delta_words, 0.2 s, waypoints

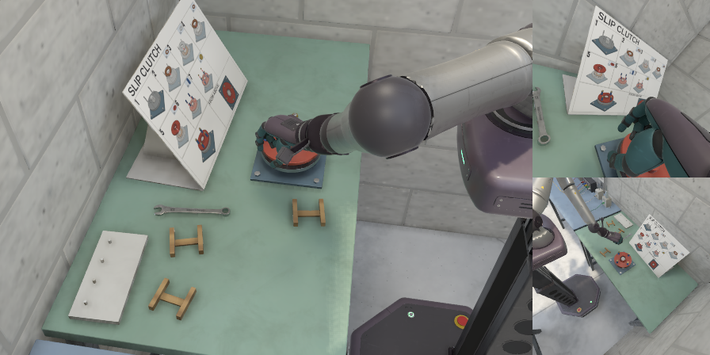R 1 887 904, -26 95 17, -59 -30 75, 19, tips 15 24 125, 15 71 126, 6 43 74, -10 41 66, -22 39 59. Base. Camera 1875, 0 73 69, 100 0 0

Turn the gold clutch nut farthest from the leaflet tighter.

R right 44 up 4 away 33 ccw 19 tipright 3 close 17t501514496i502483496m500500498r500500498l500500499 B500500500
